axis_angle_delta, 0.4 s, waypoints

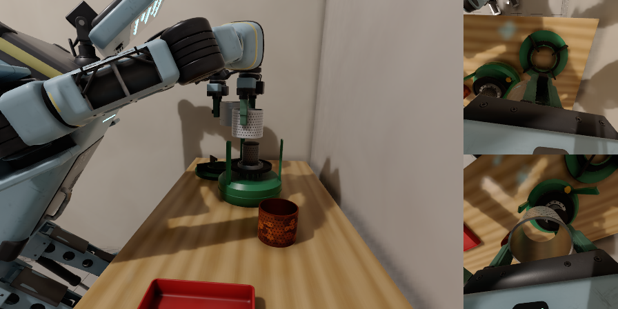R 579 -32 269, -1 -1 -100, 52 85 -1, 94. L 542 256 256, 0 0 -100, 52 86 0, 16. Base. Camera 334 -757 361, 25 93 -26, 97 -26 1

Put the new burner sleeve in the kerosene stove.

right position: 2.8 3.8 0.0; rotation: -0.03 -1.00 -0.04 0.5; gripper: 8.6
left position: 0.0 0.0 0.1; rotation: -0.61 -0.79 0.03 0.3; gripper: 0.0
base: 0.0 0.0 0.0
